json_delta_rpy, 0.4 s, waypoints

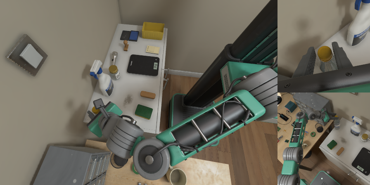R 269 -722 222, -39 -66 -64, -86 50 0, 38. Camera 391 -507 706, -42 -8 -90, -16 99 -2

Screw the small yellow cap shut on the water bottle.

{"arm": {"position": {"x": -1.5, "y": -1.0, "z": 0.0}, "rotation": {"roll": 0.5, "pitch": 0.2, "yaw": 16.0}}}
